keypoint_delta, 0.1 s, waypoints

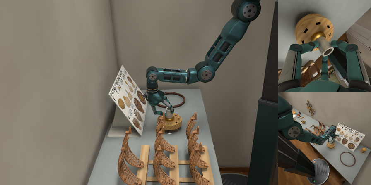R 105 744 1266, 57 81 11, 80 -58 15, 40, tips 0 -28 152, 25 14 153, -24 14 153. Base. Camera 855, -3 44 90, 100 7 0

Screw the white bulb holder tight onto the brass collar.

R504500492493503510499497522t500497500i503501500m496502500
